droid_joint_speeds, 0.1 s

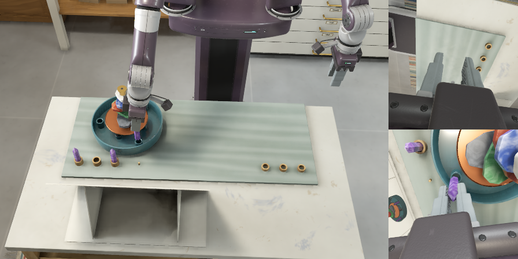R joints 10 35 32 75 -15 37 90, 484 -299 880, 1 -15 -99, -100 -2 0, 15. L joints 19 15 14 104 -1 49 72, 394 309 1032, -1 0 -100, 100 1 -1, 31. Torso joints 706. Base. Camera 1348 -105 1972, -62 -1 -79, -3 100 2

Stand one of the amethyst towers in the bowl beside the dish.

[0.01, 0.01, 0.03, 0.02, 0.00, -0.07, 0.01, 0.99, 0.01, -0.01, 0.00, 0.01, 0.00, 0.00, -0.01, 0.67, 0.000, 0.000, 0.000, 0.00]
